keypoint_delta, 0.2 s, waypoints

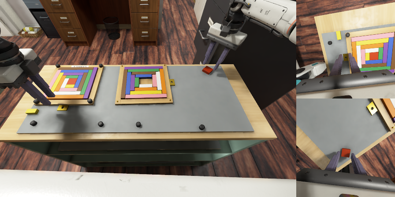R 305 408 491, 0 100 1, -69 -1 72, 46. L -377 390 275, 1 100 -7, -3 7 100, 26. Base. Head 2 55. Camera 462, 0 82 58, 100 0 0

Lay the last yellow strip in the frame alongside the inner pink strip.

R500500500500500500500500500 L453504482498499508498502508
